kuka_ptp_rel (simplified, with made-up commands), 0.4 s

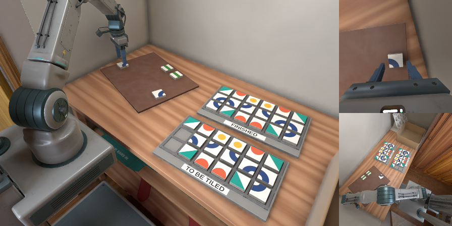R joints -29 48 2 79 -2 54 50, 583 306 881, -1 -1 -100, 31 95 -1, 60. Torso joints 507. Base. Camera -75 -561 1456, 57 47 -67, 64 -77 0

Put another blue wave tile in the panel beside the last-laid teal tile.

PTP_REL {A1 -0.08, A2 2.58, A3 -0.13, A4 0.36, A5 -0.03, A6 -2.98, A7 0.03}
